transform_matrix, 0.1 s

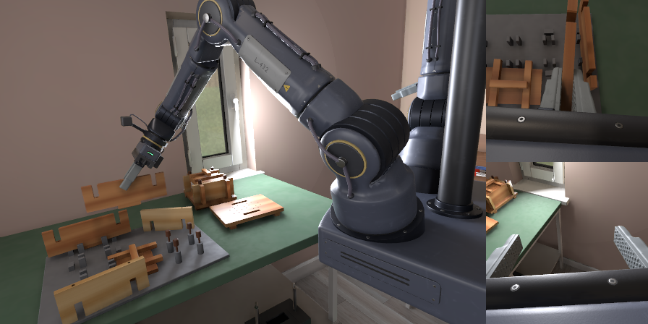R 233 -409 344, 91 21 -36, 25 -96 8, 110. L 580 446 179, 16 64 -75, 97 -24 0, 11. Base. Camera -144 626 376, 75 -61 -24, -64 -76 -8
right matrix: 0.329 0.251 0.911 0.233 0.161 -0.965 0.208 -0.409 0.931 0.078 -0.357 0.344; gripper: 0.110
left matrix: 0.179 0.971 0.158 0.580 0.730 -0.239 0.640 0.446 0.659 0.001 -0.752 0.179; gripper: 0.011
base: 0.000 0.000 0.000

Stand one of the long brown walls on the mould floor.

right matrix: 0.327 0.251 0.911 0.233 0.161 -0.965 0.208 -0.409 0.931 0.078 -0.356 0.344
left matrix: 0.191 0.969 0.156 0.573 0.730 -0.246 0.637 0.389 0.656 -0.007 -0.755 0.175; gripper: 0.000
